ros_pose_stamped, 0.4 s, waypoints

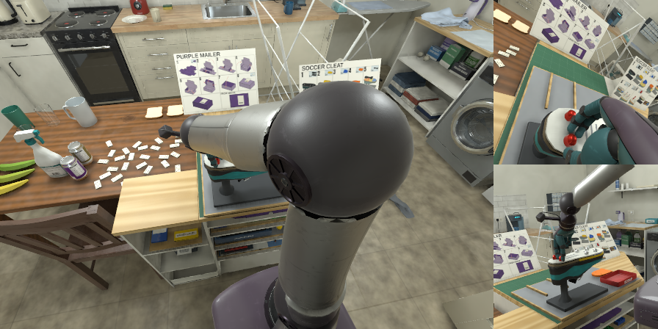R 492 70 231, -1 1 -100, 86 -51 -1, 21, tips 15 29 125, 24 65 126, 6 65 125, -10 40 66, -21 39 59. Base. Camera 15 130 754, 62 -20 -76, -31 -95 0
pose: {position: {x: 0.4921, y: 0.0700, z: 0.2310}, orientation: {x: -0.869, y: -0.495, z: 0.001, w: 0.006}}
gripper: {position: 0.0213}
thumb: {thumb_x: 0.0146, thumb_y: 0.0287, thumb_z: 0.1246}
index: {index_x: 0.0242, index_y: 0.0653, index_z: 0.1257}
middle: {middle_x: 0.0065, middle_y: 0.0648, middle_z: 0.1252}
ring: {ring_x: -0.0097, ring_y: 0.0401, ring_z: 0.0659}
little: {little_x: -0.0210, little_y: 0.0392, little_z: 0.0592}
base: {forward: 0.0000, left: 0.0000, turn_left: 0.000}

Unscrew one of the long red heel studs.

pose: {position: {x: 0.4930, y: 0.0715, z: 0.2310}, orientation: {x: -1.000, y: -0.023, z: 0.002, w: -0.001}}
gripper: {position: 0.0217}
thumb: {thumb_x: 0.0146, thumb_y: 0.0288, thumb_z: 0.1246}
index: {index_x: 0.0233, index_y: 0.0657, index_z: 0.1256}
middle: {middle_x: 0.0065, middle_y: 0.0650, middle_z: 0.1253}
ring: {ring_x: -0.0097, ring_y: 0.0408, ring_z: 0.0658}
little: {little_x: -0.0217, little_y: 0.0393, little_z: 0.0588}
base: {forward: 0.0000, left: -0.0001, turn_left: 0.000}
